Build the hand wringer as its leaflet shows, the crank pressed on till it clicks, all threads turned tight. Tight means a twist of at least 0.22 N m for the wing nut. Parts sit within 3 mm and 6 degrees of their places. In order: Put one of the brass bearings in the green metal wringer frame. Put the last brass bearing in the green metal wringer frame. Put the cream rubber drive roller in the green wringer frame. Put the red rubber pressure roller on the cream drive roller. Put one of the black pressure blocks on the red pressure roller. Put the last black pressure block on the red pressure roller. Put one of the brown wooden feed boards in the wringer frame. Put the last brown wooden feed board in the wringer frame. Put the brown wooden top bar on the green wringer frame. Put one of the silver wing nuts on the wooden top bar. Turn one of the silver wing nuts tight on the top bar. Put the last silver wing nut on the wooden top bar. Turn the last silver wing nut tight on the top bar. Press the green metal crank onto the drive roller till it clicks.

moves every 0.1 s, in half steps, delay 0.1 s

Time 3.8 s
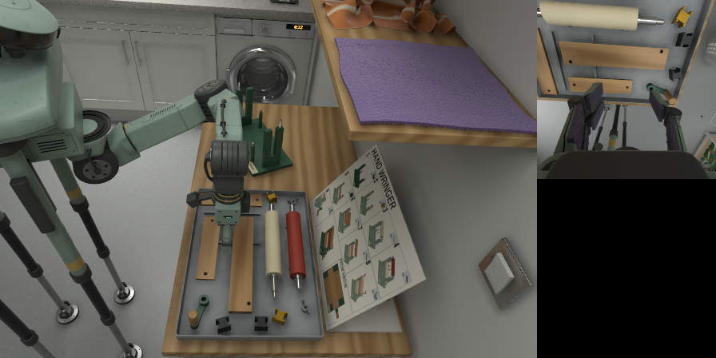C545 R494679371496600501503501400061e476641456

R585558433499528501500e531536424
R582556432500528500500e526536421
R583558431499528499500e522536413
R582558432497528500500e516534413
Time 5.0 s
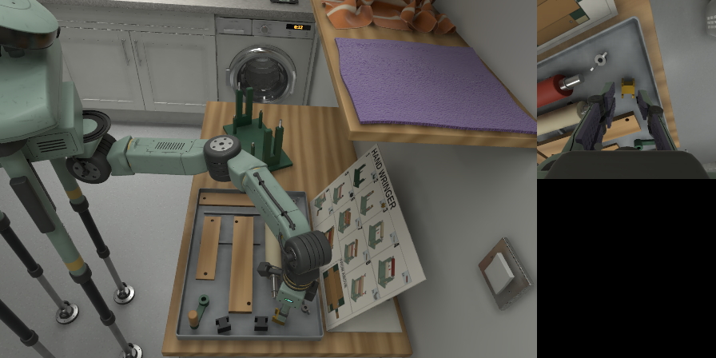C545 R526704345494600503465500406036e484656420

R500508497
R500520494
R497532494
R496536498
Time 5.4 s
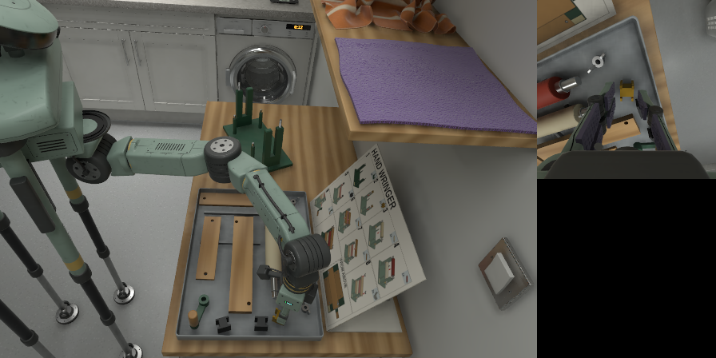C545 R526708344494600503465500406036e484658419

R499532501
R499520501e501504504
hold
R500500500
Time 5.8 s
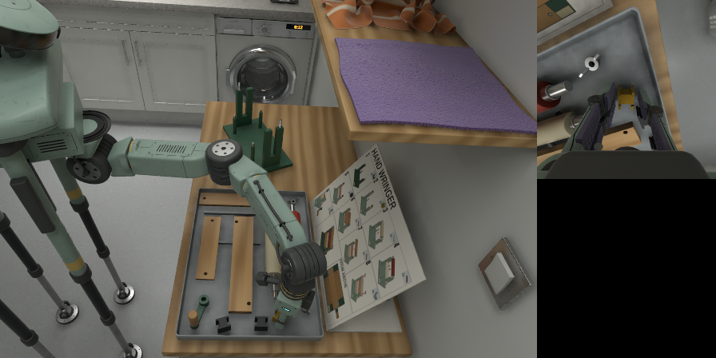C545 R525713344494600503465500406036e484661420

hold
R500500500500500500464
hold
hold
hold
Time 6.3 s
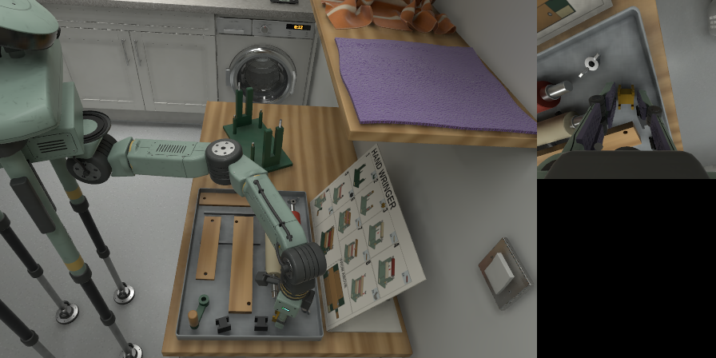C545 R525713344494600503465500406027e484660421

hold
hold
hold
hold
